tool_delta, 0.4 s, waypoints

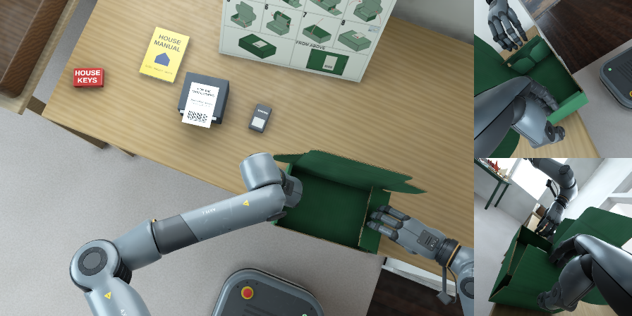R 360 1010 -15, -34 91 23, -76 -41 51, 58, tips 17 9 123, 27 84 125, 6 84 124, -16 84 121. L 96 1028 69, -23 97 5, -94 -23 24, 30, tips 17 -23 124, 26 -70 125, 6 -70 125, -15 -70 121. Base. Camera 1888, 0 99 16, 100 0 0

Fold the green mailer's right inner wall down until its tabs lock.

R500521511522507480501t500499500i500501500m500500500r500500500 L500499509499501500507t500500500i501485501m500500500r500501500 B500500500
